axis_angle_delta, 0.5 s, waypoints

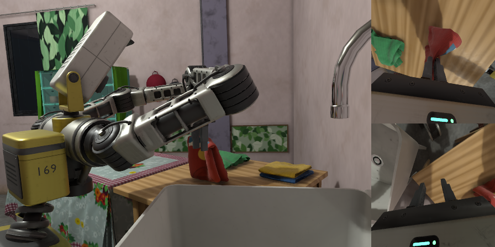R 333 -217 222, 0 -1 -100, 28 96 -1, 39. L 570 -10 189, 20 1 -98, -98 -5 -20, 6. Base. Camera -309 -837 400, 68 72 -12, 72 -69 -5

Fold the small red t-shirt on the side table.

right position: 0.0 0.0 0.0
left position: 0.5 0.0 2.5; rotation: 0.36 0.66 0.66 0.1; gripper: 0.7
base: 0.0 0.0 0.0
